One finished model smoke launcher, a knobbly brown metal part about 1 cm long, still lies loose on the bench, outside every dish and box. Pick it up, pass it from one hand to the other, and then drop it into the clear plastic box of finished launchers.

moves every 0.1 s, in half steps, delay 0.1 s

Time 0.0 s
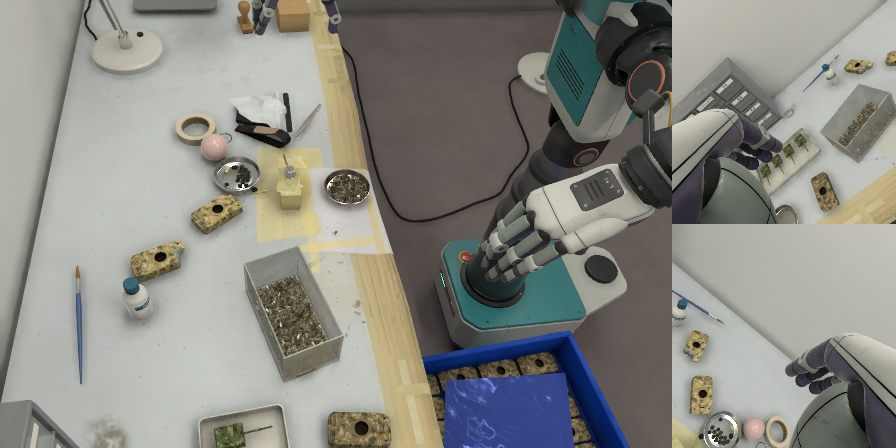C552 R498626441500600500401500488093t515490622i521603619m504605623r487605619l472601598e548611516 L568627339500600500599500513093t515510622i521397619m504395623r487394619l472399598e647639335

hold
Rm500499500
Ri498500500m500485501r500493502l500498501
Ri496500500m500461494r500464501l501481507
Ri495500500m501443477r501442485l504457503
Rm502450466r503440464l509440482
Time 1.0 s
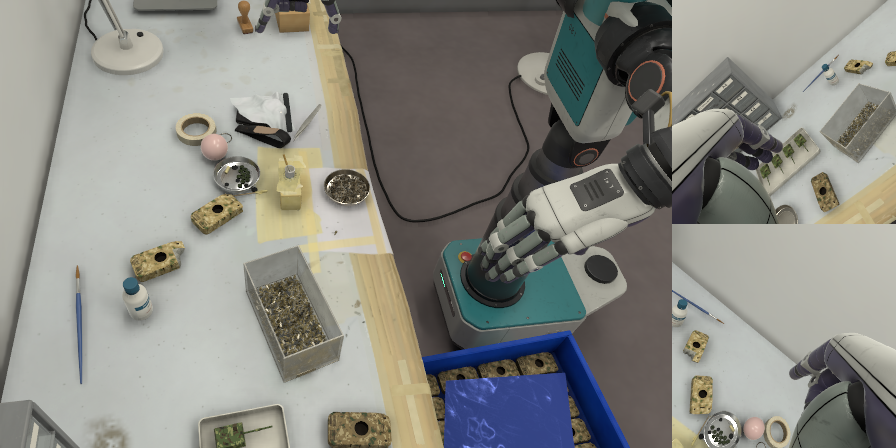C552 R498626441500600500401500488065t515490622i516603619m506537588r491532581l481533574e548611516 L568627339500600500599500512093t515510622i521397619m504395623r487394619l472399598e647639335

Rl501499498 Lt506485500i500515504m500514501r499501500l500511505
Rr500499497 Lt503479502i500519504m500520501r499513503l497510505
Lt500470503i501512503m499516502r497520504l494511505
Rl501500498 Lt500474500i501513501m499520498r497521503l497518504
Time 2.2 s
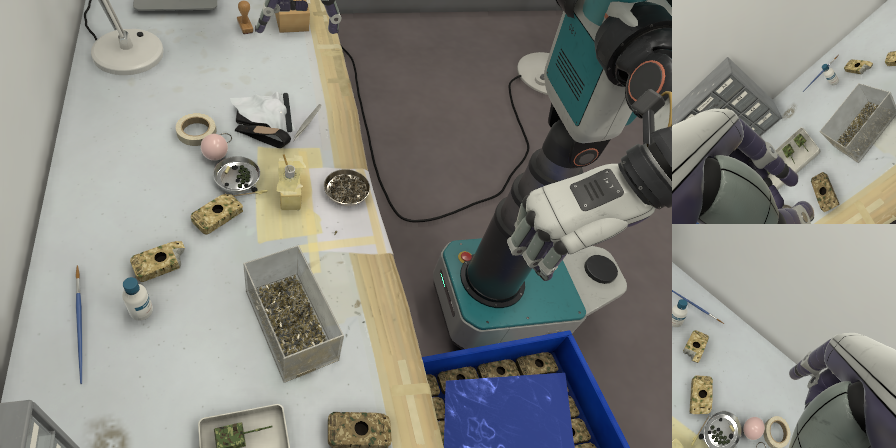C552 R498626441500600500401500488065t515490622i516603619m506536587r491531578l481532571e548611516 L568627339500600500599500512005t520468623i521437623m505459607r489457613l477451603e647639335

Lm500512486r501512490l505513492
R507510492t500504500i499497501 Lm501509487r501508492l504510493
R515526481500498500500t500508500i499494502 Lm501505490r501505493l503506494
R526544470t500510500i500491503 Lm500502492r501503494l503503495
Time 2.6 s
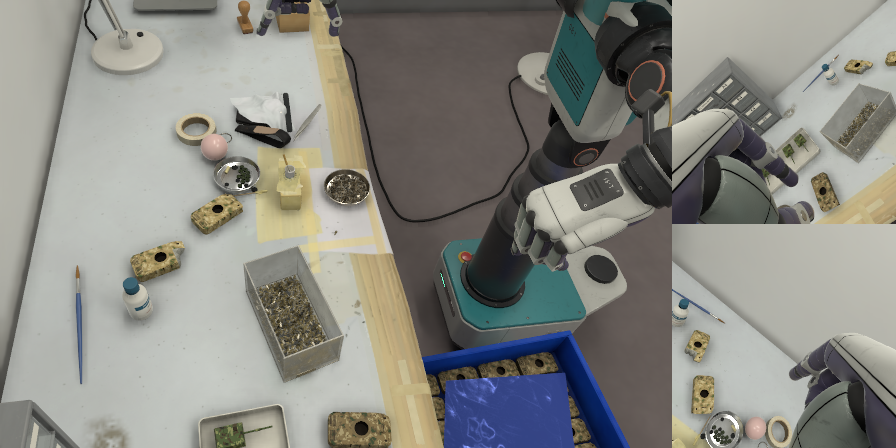C552 R500629439500600500401500487059t515494622i515600620m506536587r491531578l481532571e548612515 L568627339500600500599500512000t520468622i521437623m506471590r491470602l480465594e647639335

R533558462500498500500t500510499i500490502 L502498500m500500494r501503494l503502496
R535570456500496500500t500510496i500490497 Lm500500495r500502494l503502495
R538580453500496500500t500511489i500490491 Lr500502494l503502495
R537586455500496500500t500510487i500490486e497542482 Lr500502494l503502495
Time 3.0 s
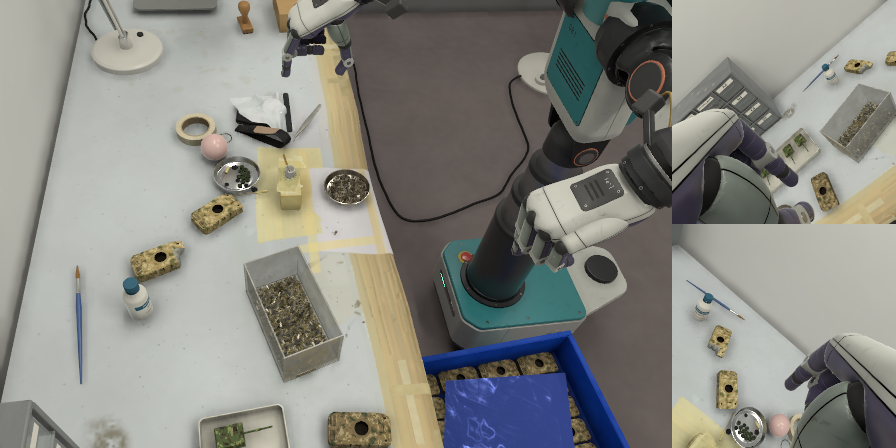C552 R507644430500600500401500485038t515508617i515587618m506536587r491531578l481532571e547621511 L568627339500600500599500512000t520468622i521437623m506471584r491473594l481468588e647639335

R535588456500496500500t501509489i501490487e499542482 Lr500501494l503502495
R533588460500496500500t501509493i501490492e499546480 Lr500501494l503501495
R531592462500496500500t502509495i502490497e501550482 Lr500500494l503501495
R529596466498496500500t501510497i501491499e503554484 Lr500500494l503501495
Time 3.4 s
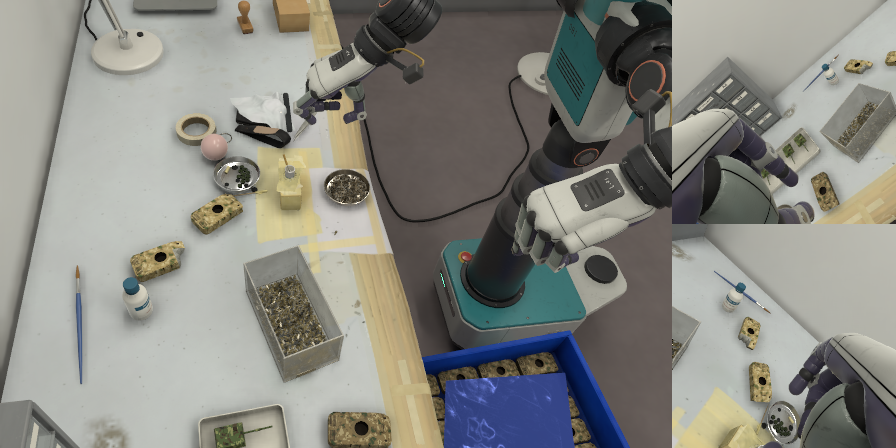C552 R514664421500600501402500482019t517520605i517574605m506536587r491531578l481532571e547631507 L568627339500600500599500512000t520468622i521437623m506472583r492474587l481471583e647639335

R526596470498496500500t501510498i501490499e505554484 Lr500500494l503501495
R524598474500496500500i500495500e505550482 Lr500500494l503501495
R518598477500496500500t500501500i500496500 Ll502500495
R513594485500496500500t500499500i500498500 Ll502500495
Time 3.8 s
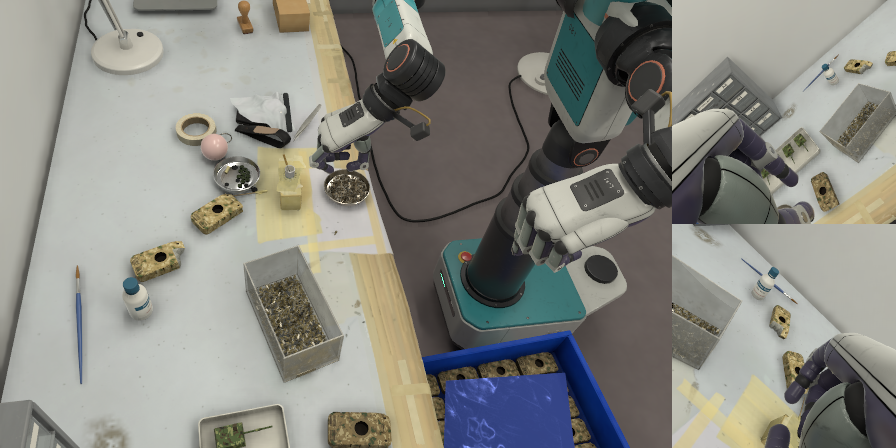C552 R519683415500600500402500479006t518530604i518566605m506536587r491531578l481532571e548639504 L568627339500600500599500512000t520468622i521437623m506472583r492474580l482472578e647639335

R511584489t500501500
R507570492t500503500 Lr499500500
R504556496t500501500i500497499m500500499
R502538500t500504498i501493497m500499497r500499497l501500498
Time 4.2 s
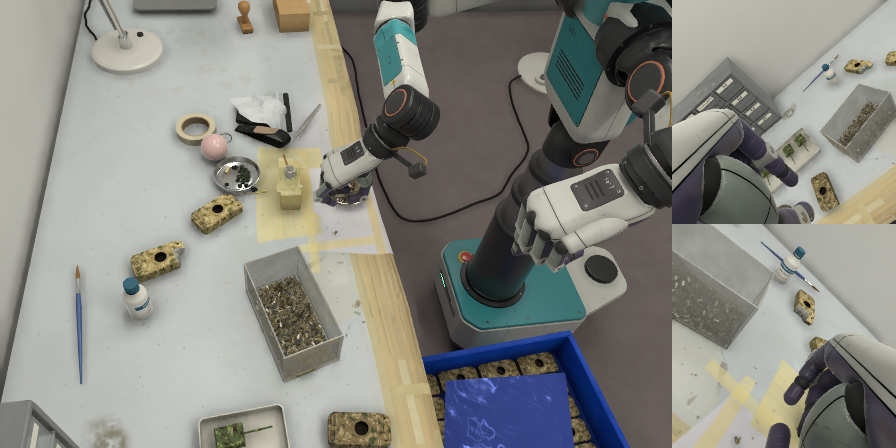C552 R521701413500600500403500478004t517531604i518563605m506536587r491531578l481532571e550651501 L568627339500600500599500512000t520468622i521437623m506472583r492475578l481472575e647639335

R502524502t500501500i500500499m500500501r500500499l501500500e502506502
R500512500i500502501m500500501r500500501
hold
hold
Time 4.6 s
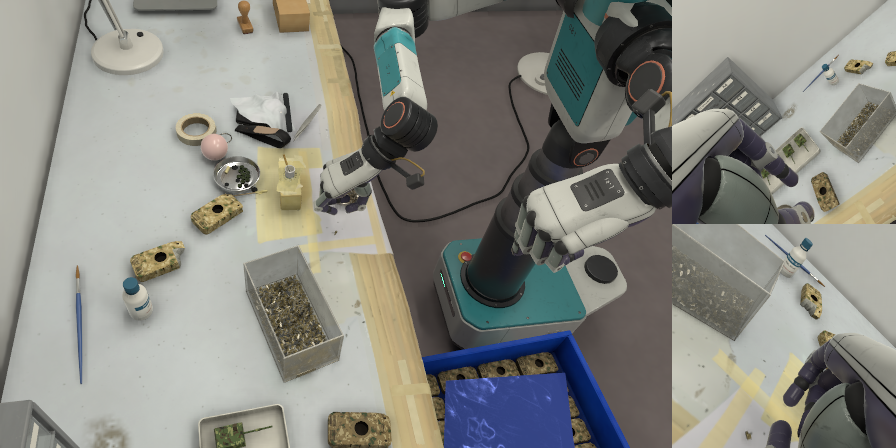C552 R521705413500600500403500478002t517532604i519563605m506536587r491531578l482532570e550652501 L568627339500600500599500512000t520468622i521437623m506472583r492475578l481472575e647639335

hold
hold
hold
R500498502
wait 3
R502502500500508500500
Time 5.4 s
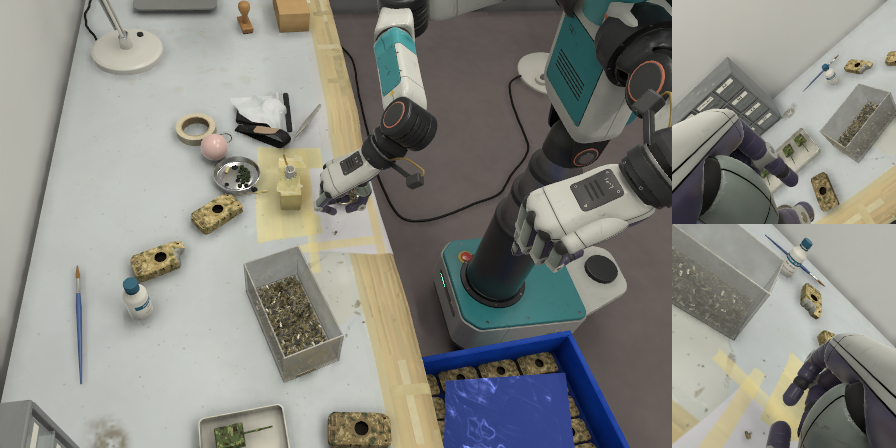C552 R521705413500600500403500478003t517532604i519563605m506536587r491531579l482532570e550652502 L568627339500600500599500512000t520468622i521437623m506472583r492475578l481472575e647639335

R502506500500516500500
R502512498500524500500
R504514498500530500500
R504516498500534500500
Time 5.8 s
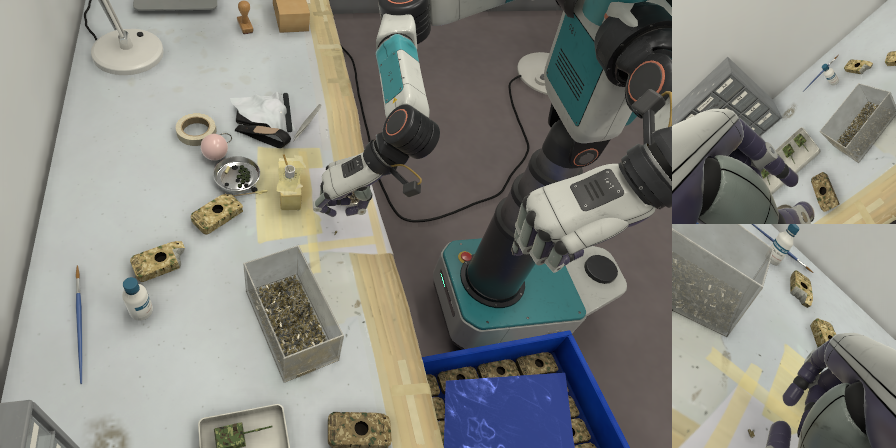C552 R521707413500600500400500495003t517532604i519563605m506536587r491531579l482532570e552655497 L568627339500600500599500512000t520468622i521437623m506472583r492475578l481472575e647639335

R502514498500534500500
R502516500500534500500
R502516500500534500500
R504514498500532500500e515506465
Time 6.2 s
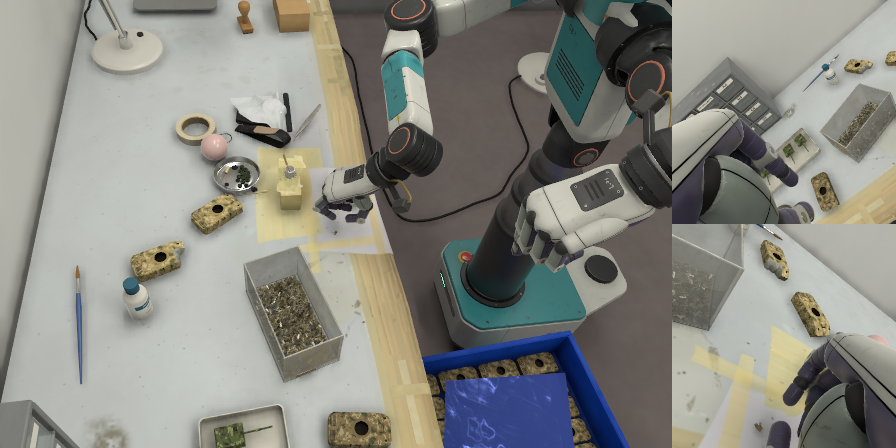C552 R522710412500600500402500517003t517532604i519563605m506536587r491531579l482532570e555657492 L568627339500600500599500512000t520468622i521437623m506472583r492475578l481472575e647639335

R504514498500532500500e517504465
R502514500502534502500e519506465
R502516500502532502500
R502516500500526500500
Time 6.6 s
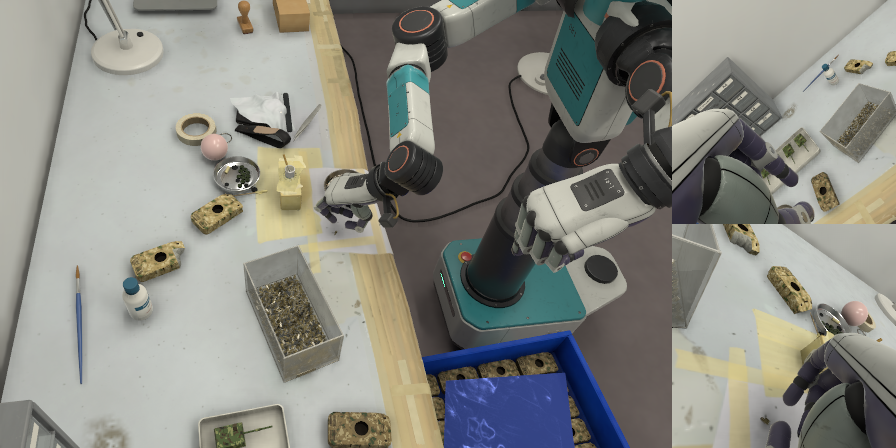C552 R522714412500600500410500544003t517532604i519563605m506536587r491531579l482532570e559659482 L568627339500600500599500512000t520468622i521437623m506472583r492475578l481472575e647639335

R502516500500518500500
R502520500500510500500
R502520498
R500512500
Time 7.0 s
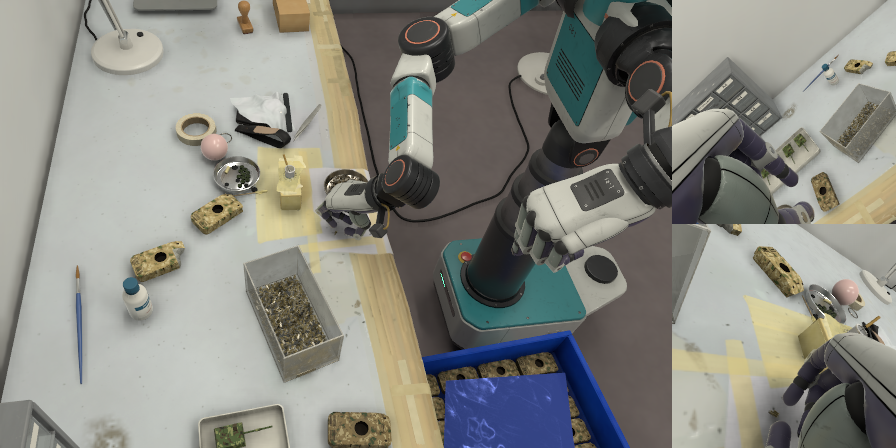C552 R523719412500600500415500552003t517532604i519563605m506536587r491531579l482532570e562662479 L568627339500600500599500512000t520468622i521437623m506472583r492475578l481472575e647639335

hold
R500500500
hold
R500500502
R498504506
R493510510
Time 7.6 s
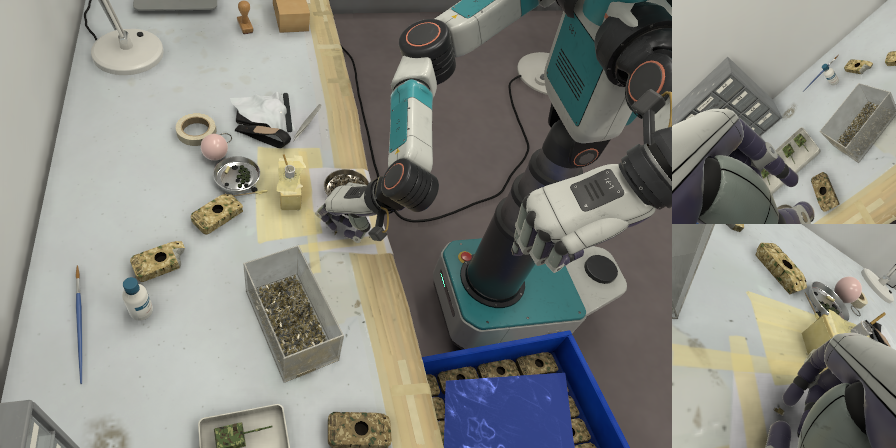C552 R522719412500600500415500552003t517532604i519563605m506536587r491531579l482532570e562662479 L568627339500600500599500512000t520468622i521437623m506472583r492475578l481472575e647639335

R493512510
R495512508
R500510504
R500508502
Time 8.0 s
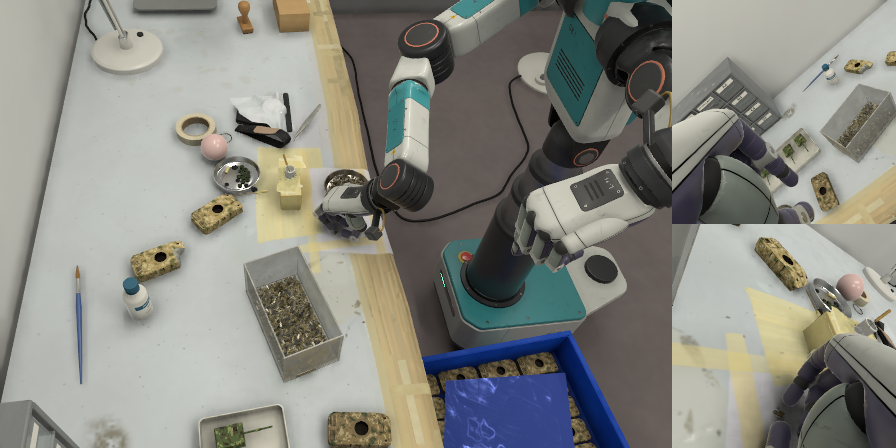C552 R521722414500600500415500552003t517532604i519563605m506536587r491531579l482532570e562663481 L568627339500600500599500512000t520468622i521437623m506472583r492475578l481472575e647639335

R500504500
Ri499501500
Ri499502501
hold
Rt500502500i500499501
Rt500505500i500496500
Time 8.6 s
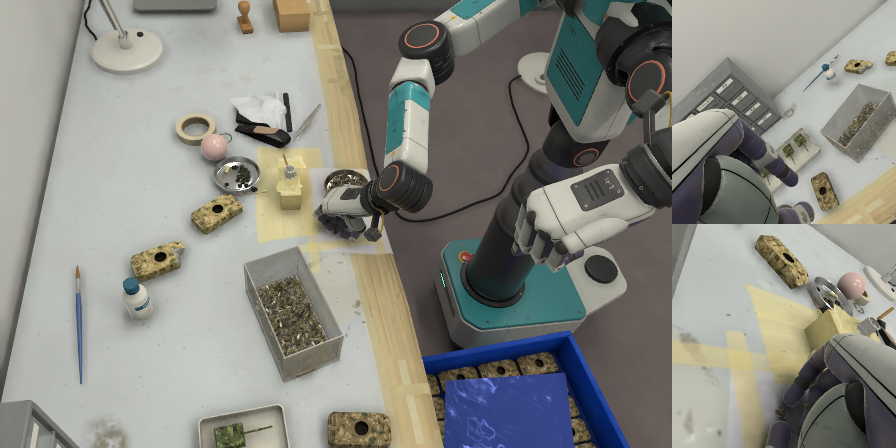C552 R521723414500600500415500552002t517532604i518562604m506536587r491531579l482532570e562664480 L568627339500600500599500512000t520468622i521437623m506472583r492475578l481472575e647639335

hold
Rt500504500i501496499
Ri501496499
Rt500502500i501496499
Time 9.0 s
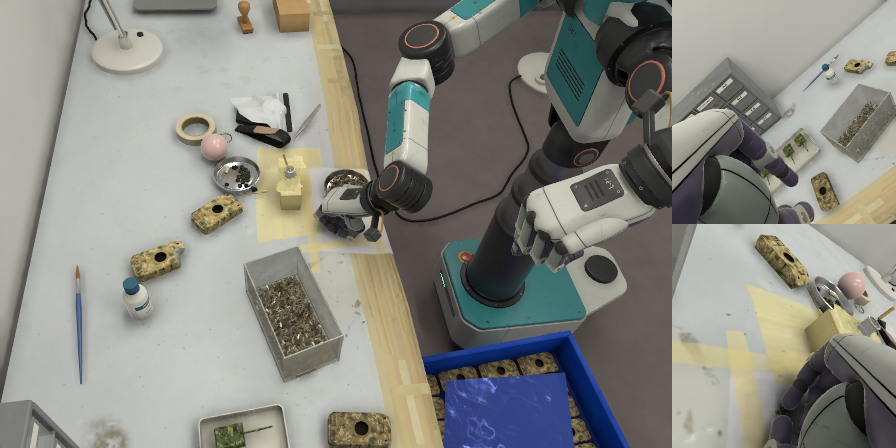C552 R521723414500600500415500552000t517537604i519557603m506536587r491531579l482532570e562664480 L568627339500600500599500512000t520468622i521437623m506472583r492475578l481472575e647639335

Rt500502500i500496499
Rt500503500
Rt500501500i500500501
Rt500501499i500498499m500500499r500500498l501500499
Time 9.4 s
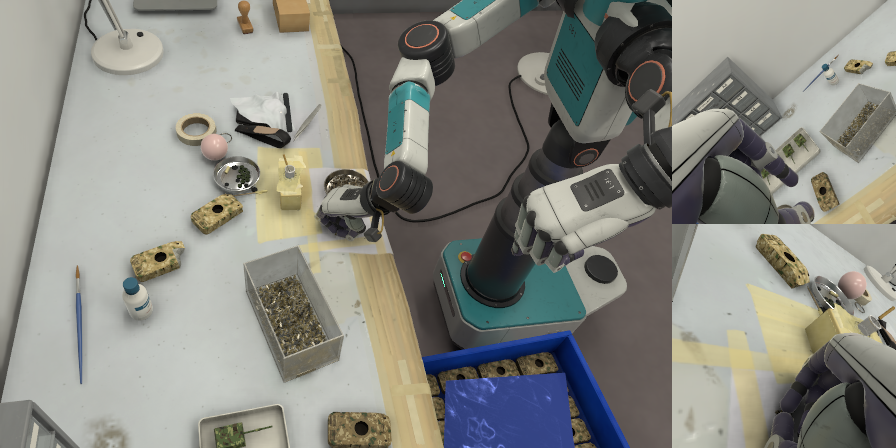C552 R521723414500600500415500552000t517539604i519554603m506536587r491531579l482532570e562664480 L568627339500600500599500512000t520468622i521437623m506472583r492475578l481472575e647639335

Rt501502498i501497498m500498496r500499496l501499496
Rm500498496r500499496l502499496
Rt501503498i501496498m500498496r500499496l502499496
Rt500503499i500497499m500498496r500499496l501499496
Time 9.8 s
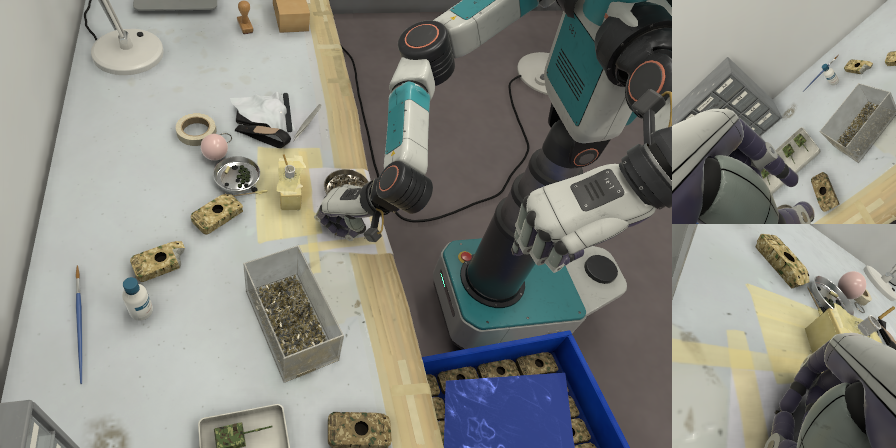C552 R521723414500600500415500552000t518539603i520553602m506534583r492530575l483531566e562664480 L568626339500600500599500512000t520468622i521437623m506472583r492475578l481472575e647639335

Rm500499496r500499496l501499496
Rm500499496r500499496l501500497
R500496500m500499496r500499496
R500488500t500502500i500498499m500500497r500500496l500501499
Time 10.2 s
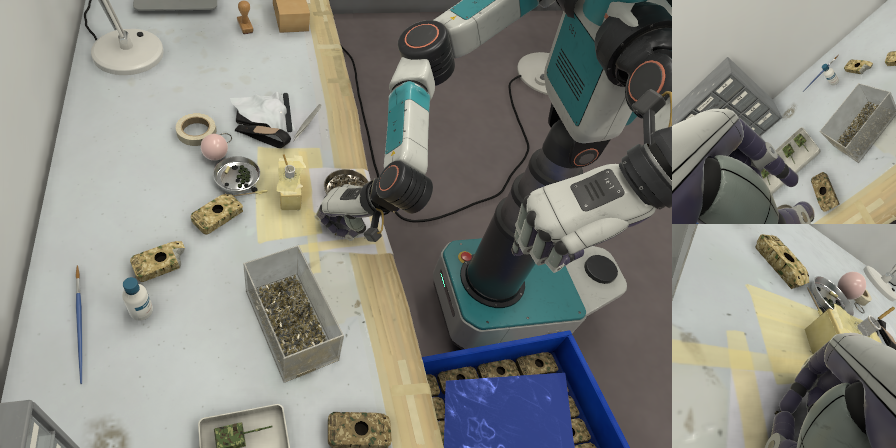C552 R521723414500600500415500552000t518540603i520553602m507533578r492529570l484530561e562663480 L568627339500600500599500512000t520468622i521437623m506472583r492475578l481472575e647639335

R500482500
R502476502l500500501
R502472502t500502499
R500470500m500500501r500500499l500500502
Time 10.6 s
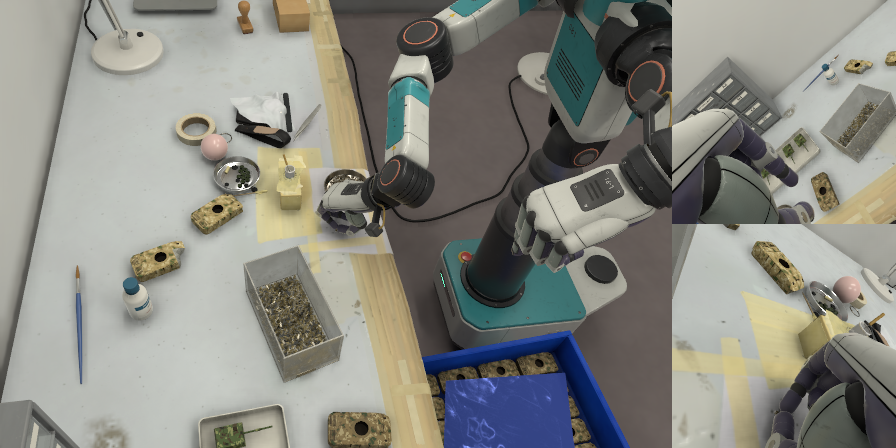C552 R521718414500600500414500552000t518540604i520553602m507533576r492529569l483531561e561662481 L568627339500600500599500512000t520468622i521437623m506472583r492475578l481472575e647639335

R500480500
hold
Rm500501501r499500500l501501502
hold
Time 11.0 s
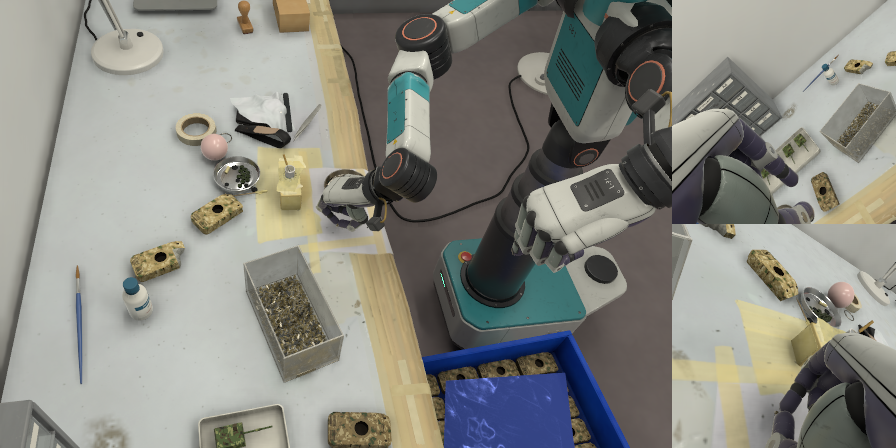C552 R521716414500600500415500552000t518540603i520553602m507533577r492529569l483531562e560661481 L568627339500600500599500512000t520468622i521437623m506472583r492475578l481472575e647639335

R500500500
Rm500500501 Le490510501
Rr500500499 Le484514501
Re496494500 Le478518502
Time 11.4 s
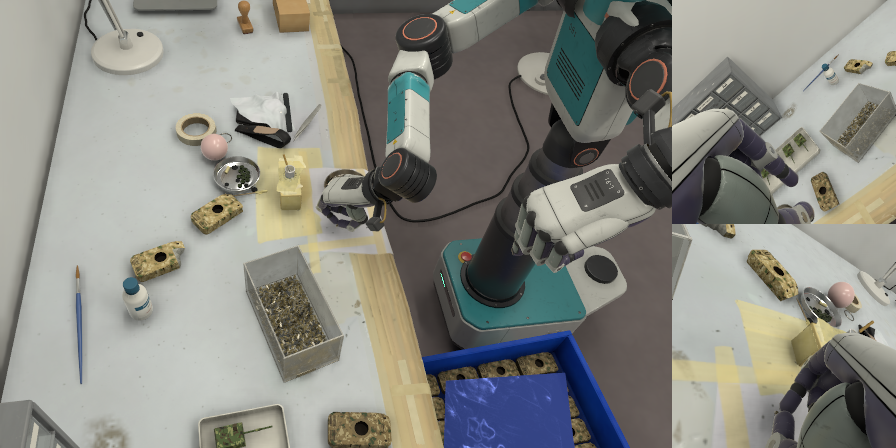C552 R521716414500600500414500552000t518540603i520553602m507533578r491530570l483531562e560661481 L568626339500600500599500512000t520468622i521437623m506472583r492475578l481472575e645640335

Le472522504
Le472520504
Rl501500502 Le468524506
Le461526507
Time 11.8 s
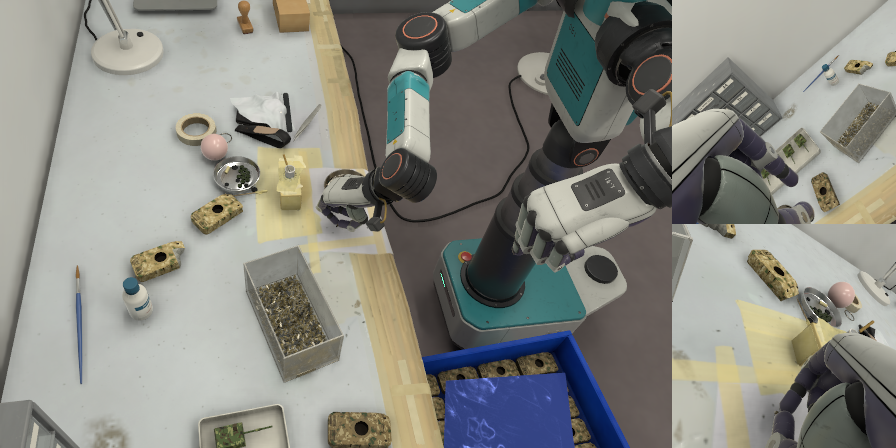C552 R521716414500600500415500552000t518540603i520553602m507533578r492530570l483531562e560660481 L568627339500600500599500512000t520468622i521437623m506472583r492475578l481472575e638645336

R500494500498498502500 L496502504502498498500
R500488502494494502500 L487512509508496497500e500498500
R500482502490488503500 L479518513514494495500e514488497
R500480502486480505500 L471526516521492493500e518484495
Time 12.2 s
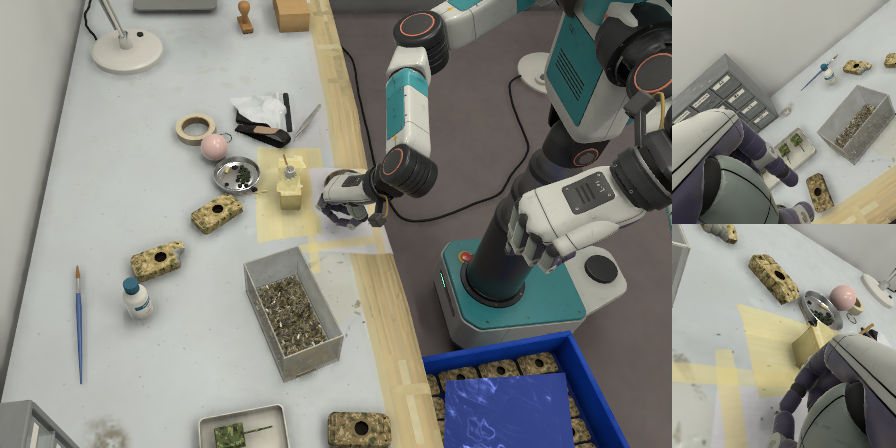C552 R521713414499600496412501548000t518540603i520553602m507533578r492530571l483531563e558660485 L565629341502600506599497515000t520468622i521437623m506472583r492475578l481472575e636645337

R500478502481476507500 L464530519525490494500e525476494
R498476502477474508500 L462532523527490494500e525468494
R498474500477472508500 L462534523529490494500e518470495
R496476500477472508500 L460536525529488492500e494492500
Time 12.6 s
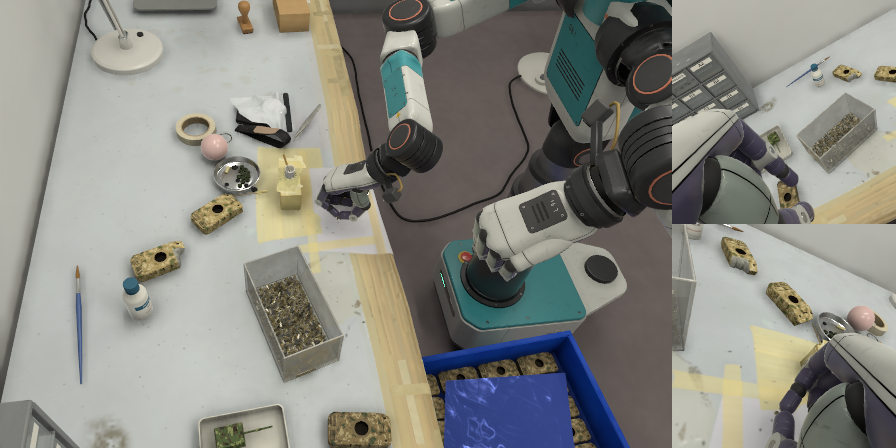C552 R520708413495598480404501529000t518540603i520553602m507533578r492530571l483531563e554660498 L558636346507596526597488521000t520468622i521437623m506472583r492475578l481472575e641639335

R494476500477472508500 L458536525529488492500e472516504
R494478500477472508500 L458534525529488494500e468526506
R494478498475472508500 L460536525529488494500e465532508
R494478498475472508500 L462536525527490492500
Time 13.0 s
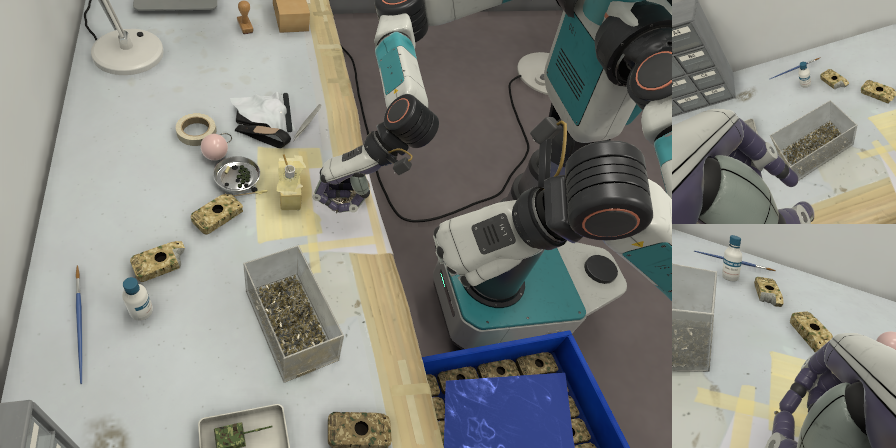C552 R519704412495593465401499511000t518540603i520553602m507533578r492530571l483531563e552660508 L550643351509589544594478525000t520468622i521437623m506472583r492475578l481472575e636642336

R492478497477472508500 L460536527527490492500
R492478497477472508500 L462536527529488492500
R490478495477472508500 L464536527529488492500
R488478495477472508500 L462536527527488492500
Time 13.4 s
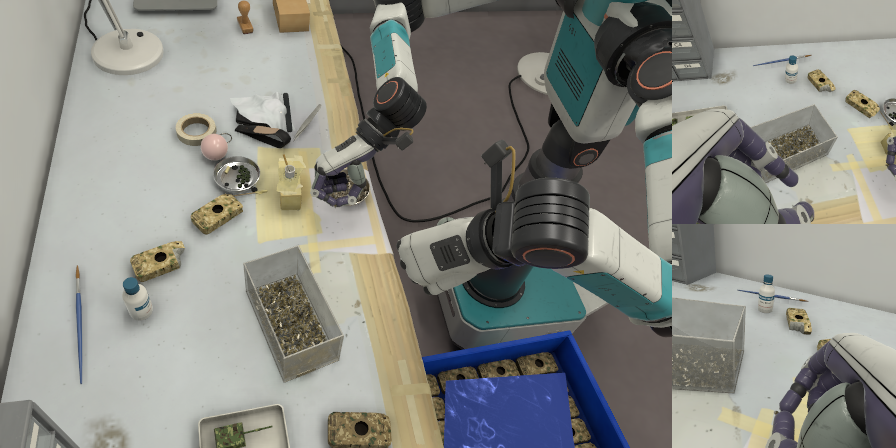C552 R518699411499586448401493490000t518540603i520553602m507533578r492530571l483531563e552662520 L541651358510577563590466527000t520468622i521437623m506472583r492475578l481472575e629650338

R490480495475472508500 L462536529527488492500
R490480495475472508500 L464536529529488492500
R488480495477472508500e502492528 L464536531529488492500
R486480493477472508500e499486520 L464536531527490492500
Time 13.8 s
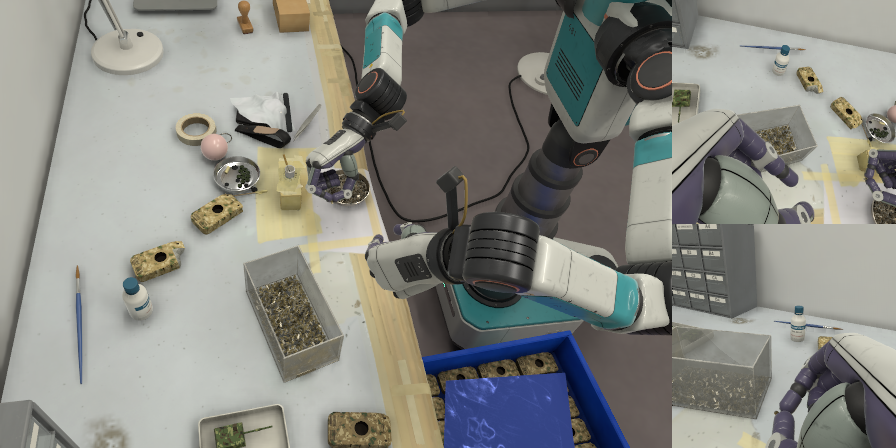C552 R515694409507574434407482469000t517540603i520553602m507533578r492530571l483531563e553662529 L531659366508559580585454526000t520468622i521437623m506472583r492475578l481472575e621659343

R486480493475472506500e495484514 L466536532527490492500
R488484493475472506500e491476507 L465536534529488492500
R487480491477472508500e486460497 L465534534529488492500
R487480491477472508500e483448485 L467534536527488492500
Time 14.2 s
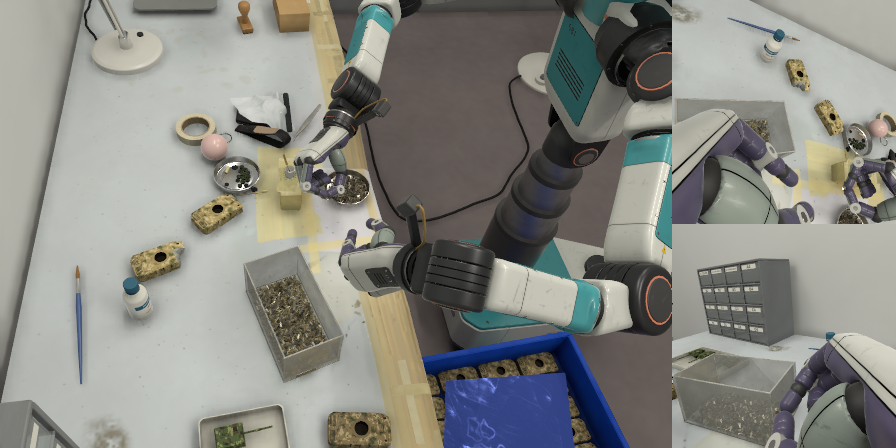C552 R513690407519563424416470454000t517540603i520553602m507533578r492530571l483531563e551656530 L523666373504540592580443521000t520468622i521437623m506472583r492475578l481472575e617666348

R487482491475474508500e482444475 L467534538527488492500
R483480491475474510500e483448461 L467534538527488492500
R487482489477470508500 L469532540529488492500
R487482489477472508500 L473530542529488492500
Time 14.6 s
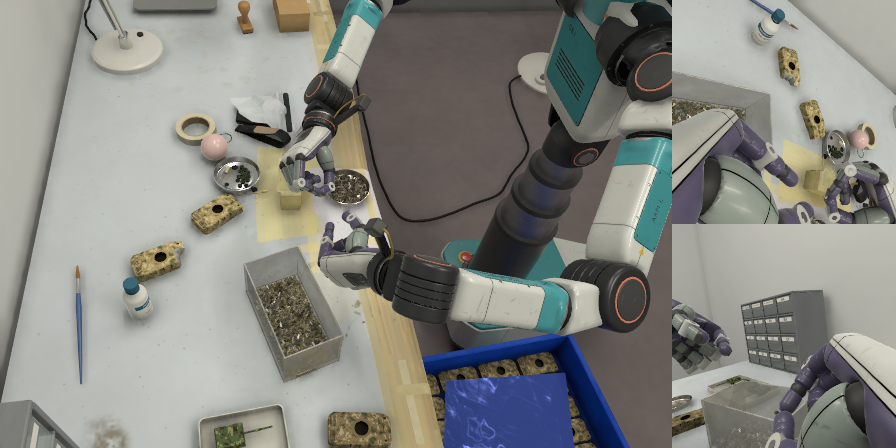C552 R509685404531550420429456445000t517540603i520553602m507533578r492530571l483531563e547646522 L516673382497520598574435515000t520468622i521437623m506472583r492475578l481472575e613674353

R489484489479474507500 L475526542525490494500
R489486491481476507500 L479522543521492493500
R491488491483480507500 L483518541514494495500
R493490491486484505500 L487512539506496498500
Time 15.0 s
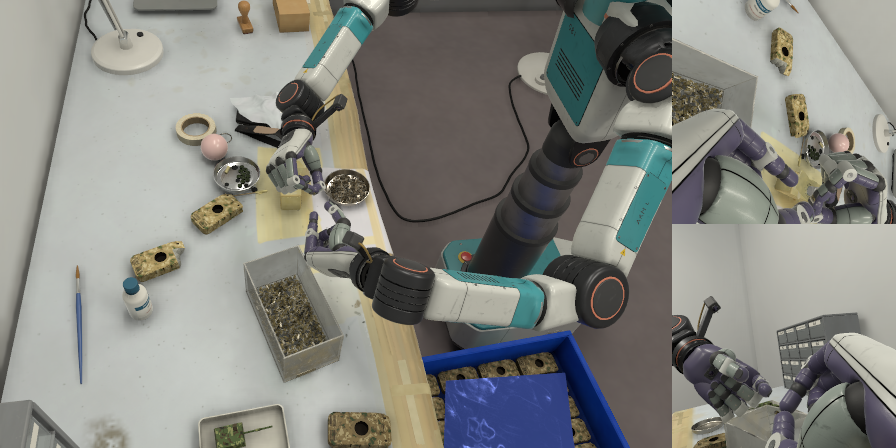C552 R507682402543541420442444440000t517540603i520553602m507533578r492530571l483531563e548647510 L511678391492504600570429509000t520468622i521437623m506472583r492475578l481472575e611680359

R494492494490490503500 L492506533
R498496498494494502500 L496502522
R500496500 L499500512
R500498500500498500500
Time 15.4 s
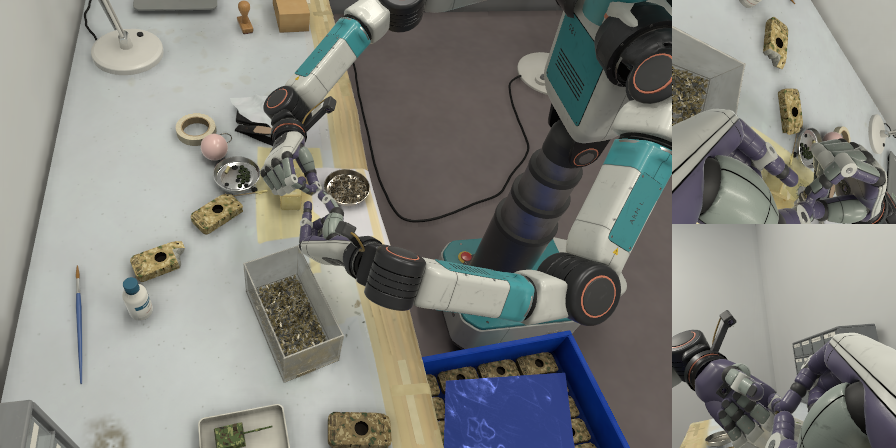C552 R506681401547538420447440440000t517540603i520553603m507533578r492530571l483531563e549650504 L509679396491504600570429509000t520468622i521437623m506472583r492475578l481472575e611682361

hold
hold
hold
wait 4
L497502510
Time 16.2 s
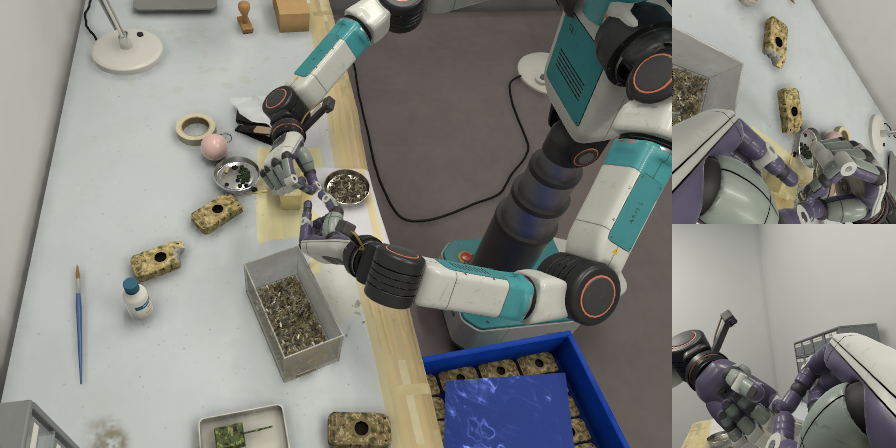C552 R507681401548538421447440440000t517540603i520553603m507533578r492530571l483531563e549650504 L509679396491504600570429509000t520468622i521437623m506472583r492475578l481472575e611682361

L495506520
L494508522
L497504516
L499502512
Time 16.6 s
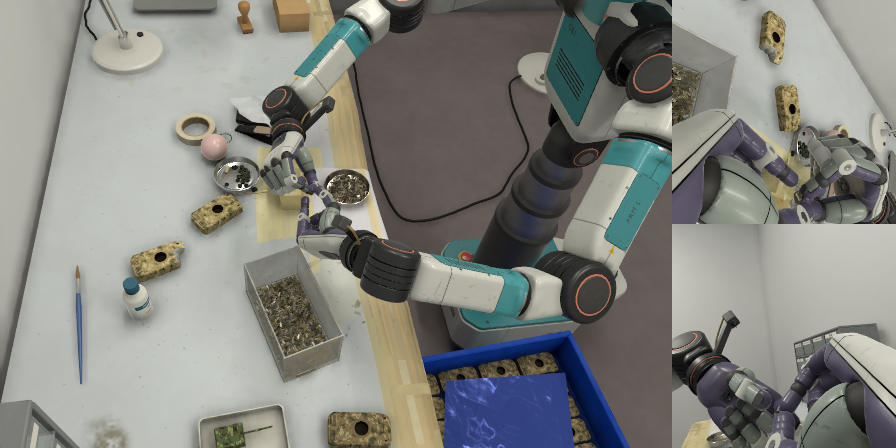C552 R506681401548538421447440440000t517540603i520553603m507533578r492530571l483531563e549650504 L508680400491504600570429509000t520468622i521437623m506472583r492475578l481472575e610683362

L499500508
L500500504
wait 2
Lt499498500i500502500
hold
Lt500498500i500502500
Lt500497500i500502500
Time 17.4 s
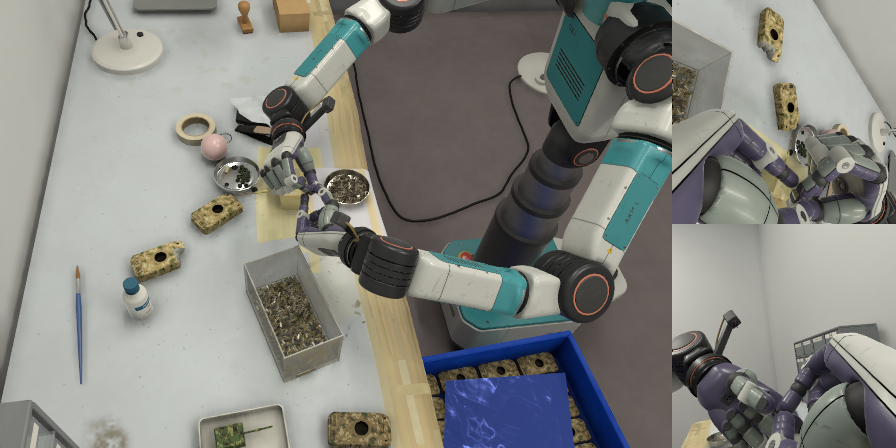C552 R506681401548538421447440440000t517540603i520553603m507533578r492530571l483531563e549650504 L508681401491504600570429509000t519466622i521440622m506472583r492475578l481472575e610684363

Li500502500
Lt500497500i500502500
Lt500497500i500502500
Lt501496500i500502500
Lt501496499i500502499
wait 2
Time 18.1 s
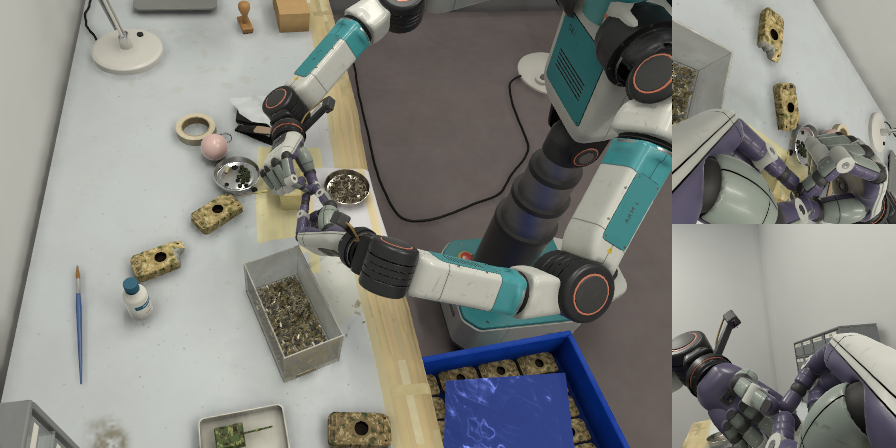C552 R506681401548538421447440440000t517540603i520553603m507533578r492530571l483531563e549650504 L508681401491504600570429509000t520463623i521441622m506471583r492475578l481472575e610684363

Li500501500
hold
Lt501496499
hold
hold
